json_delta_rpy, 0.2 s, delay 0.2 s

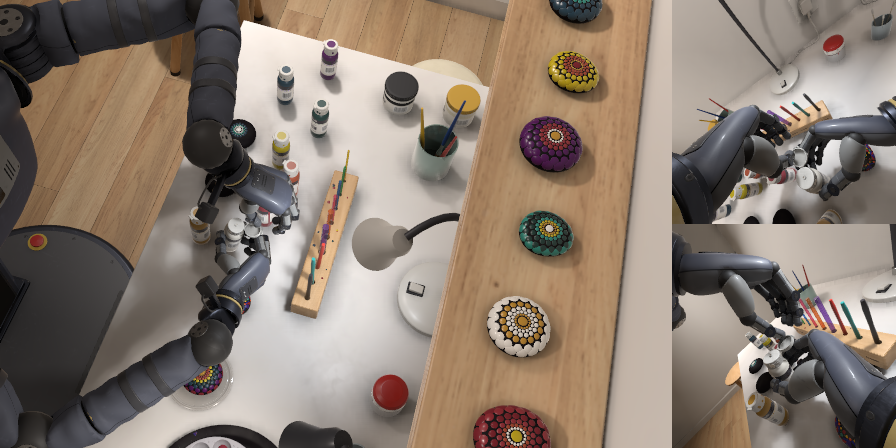R 493 85 115, -58 76 -29, 79 61 0, 25, tips 16 26 124, 20 67 125, 5 66 126, -13 62 121, -28 63 109. L 546 97 162, -7 0 -100, -99 -15 7, 18, tips 16 -33 122, 22 -67 126, 4 -64 124, -12 -65 122, -28 -67 109. Camera 730 -508 1375, -5 47 -88, 96 26 9

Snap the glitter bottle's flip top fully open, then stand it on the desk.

{"right": {"grip": 0.11}, "left": {"position": {"x": -0.5, "y": -0.2, "z": 16.8}, "thumb": {"thumb_x": -0.9, "thumb_y": 0.9, "thumb_z": 0.1}, "ring": {"ring_x": 0.0, "ring_y": -1.9, "ring_z": 0.0}, "little": {"little_x": 0.0, "little_y": -1.5, "little_z": 0.0}}}
